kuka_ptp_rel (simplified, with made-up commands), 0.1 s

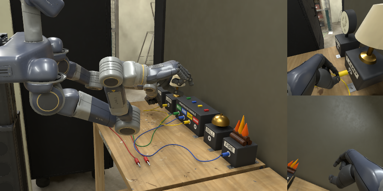R joints -8 68 43 123 5 -106 -39, 500 -320 389, 72 0 -69, 69 0 72, 15, tips 15 26 124, 15 68 125, 6 44 74, -10 40 66, -21 39 60. L joints 43 63 -79 68 15 -89 134, 628 410 44, 50 9 -86, 19 -98 0, 0, tips 15 -37 124, 17 -53 126, 6 -43 70, -10 -40 62, -21 -39 56. Torso joints 576. Base. Camera 185 -1174 676, 20 92 -33, 98 -21 2

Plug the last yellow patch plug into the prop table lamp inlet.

R: PTP_REL {A1 -0.05, A2 -0.07, A3 0.00, A4 -0.11, A5 -0.02, A6 0.17, A7 0.00}
R: GRIP(14.1)
L: PTP_REL {A1 -0.73, A2 0.27, A3 0.33, A4 -1.25, A5 0.14, A6 0.49, A7 -0.23}
L: SET_thumb({thumb_x -0.1, thumb_y -1.7, thumb_z -0.3})
L: SET_index({index_x 0.0, index_y 1.4, index_z -0.9})
L: SET_middle({middle_x 0.0, middle_y 0.0, middle_z -1.1})
L: SET_ring({ring_x 0.0, ring_y 0.0, ring_z -1.1})
L: SET_little({little_x -0.5, little_y 0.0, little_z -1.5})
